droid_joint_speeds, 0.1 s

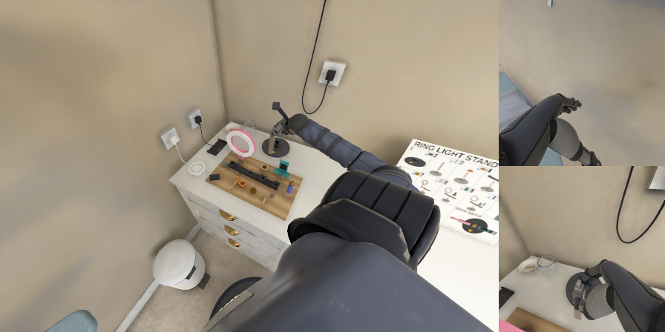R joints -14 59 16 103 28 -59 93, 507 -569 202, 52 18 -83, 33 -94 0, 14, tips 15 33 124, 24 62 125, 7 62 125, -11 43 56, -22 42 51. L joints 72 117 -69 135 45 -53 133, 428 500 429, 76 -21 -61, -26 -96 0, 96, tips 15 12 123, 21 -106 124, 4 -106 125, -13 -107 122, -28 -104 102. Torso joints 797. Base. Head -42 49. Camera 108 -52 705, 48 -43 -76, -67 -74 0

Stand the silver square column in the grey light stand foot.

[0.66, 0.24, -0.43, -0.92, 0.46, 0.40, -0.50, 0.99, 0.000, 0.000, 0.000, 0.000, 0.000, 0.000, 0.000, 0.000, 0.000, 0.000, 0.000, 0.000, 0.000, 0.000, 0.000, 0.00, -0.01, 0.00, 0.00, -0.01, -0.01, 0.01, 0.00, 0.000, 0.000, 0.000, 0.000, 0.000, 0.000, 0.000, 0.000, 0.000, 0.000, 0.000, 0.000, 0.000, 0.000, 0.000, 0.002, 0.000, 0.000, 0.00, 0.00, 0.00]
